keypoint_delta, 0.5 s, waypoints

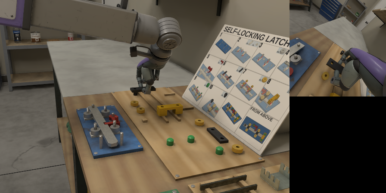R 4 313 872, -6 100 -2, -30 0 95, 4, tips 18 30 104, 19 65 105, 7 33 70, -8 29 65, -16 31 56. Base. Camera 376, 1 35 94, 100 -3 0

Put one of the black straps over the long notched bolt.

R391502445498500503499500494t500506497i501494498m500500500r500500498l501500501 B500500500
